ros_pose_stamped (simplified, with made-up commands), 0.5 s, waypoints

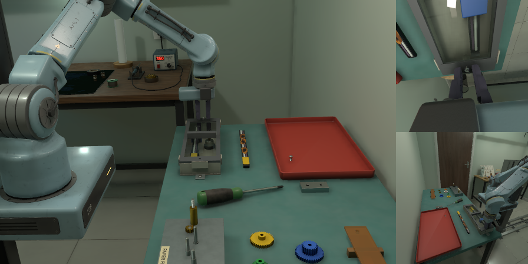R 432 385 56, 0 -1 -100, -100 -6 0, 18. Base. Camera 481 -853 498, -6 93 -37, 100 4 -5
pose: {position: {x: 0.4319, y: 0.3848, z: 0.0555}, orientation: {x: 0.728, y: -0.685, z: 0.004, w: 0.001}}
gripper: {position: 0.0176}
base: {forward: 0.0000, left: 0.0000, turn_left: 0.000}

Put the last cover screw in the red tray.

pose: {position: {x: 0.4257, y: 0.3800, z: 0.0548}, orientation: {x: 0.281, y: -0.960, z: 0.002, w: -0.001}}
gripper: {position: 0.0000}
